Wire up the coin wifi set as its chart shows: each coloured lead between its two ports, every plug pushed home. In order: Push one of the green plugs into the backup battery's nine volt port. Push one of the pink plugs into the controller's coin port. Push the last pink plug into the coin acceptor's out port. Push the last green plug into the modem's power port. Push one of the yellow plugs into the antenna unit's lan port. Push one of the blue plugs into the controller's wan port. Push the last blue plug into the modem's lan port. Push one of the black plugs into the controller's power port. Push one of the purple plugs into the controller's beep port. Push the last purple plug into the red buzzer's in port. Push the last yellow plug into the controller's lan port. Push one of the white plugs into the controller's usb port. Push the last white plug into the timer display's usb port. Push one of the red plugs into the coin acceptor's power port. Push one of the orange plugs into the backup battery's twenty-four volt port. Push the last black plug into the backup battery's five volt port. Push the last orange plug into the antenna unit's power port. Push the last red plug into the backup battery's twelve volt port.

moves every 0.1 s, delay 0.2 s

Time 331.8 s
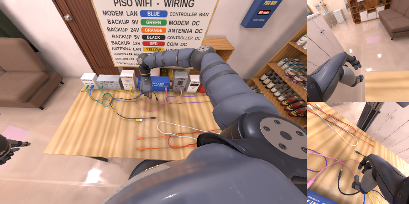C554 R501634364514598513490515402011t518528607i518565608m506544574r490540566l479539560e555558343 L366612277489593534595500532022t514472624i523435625m507434625r490460566l478461559e368551195 E474554

R505502505499519499500
R505502505499519499500
R504502505499519500500
R505502505500518500500
R505503505500518500500
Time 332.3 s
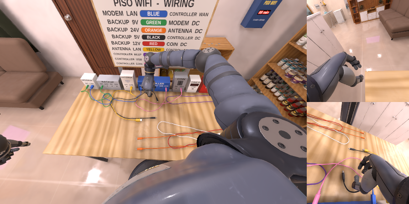C554 R503635366519598507459514410011t518528607i518565608m506544574r490540566l479539560e559559342 L366612277489593534595500532022t514472624i523435625m507434625r490460566l478461559e368551195 E474554

R505503505499519500500
R505504505499519501500
R506504506499519501500
R505504505499518500500e512499498
R505503505499518500500e513496497
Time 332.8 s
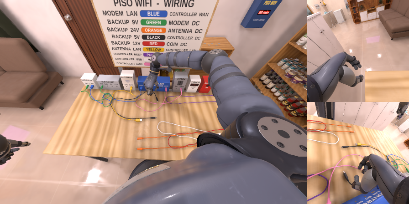C554 R506637369519598498428513431011t518528607i518565608m506544574r490540566l479539560e568560341 L366612277489593534595500532022t514472624i523435625m507434625r490460566l478461559e368551195 E474554

R505503505499519500500
R506504505499519500500
R506504504499518501500
R505503504500516501500
R503502504500513500500
